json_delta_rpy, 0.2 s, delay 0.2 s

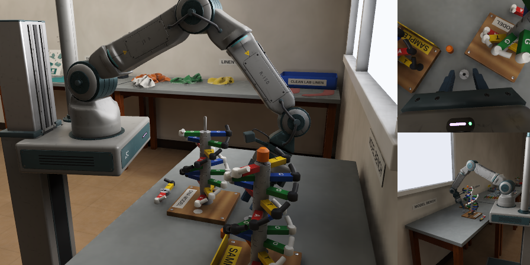R 525 -190 840, -44 -19 -88, -40 92 0, 43. Base. Camera 489 -999 1253, -11 95 -28, 99 11 -1

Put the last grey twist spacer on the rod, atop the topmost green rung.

{"arm": {"position": {"x": 0.2, "y": -1.1, "z": -12.3}}}
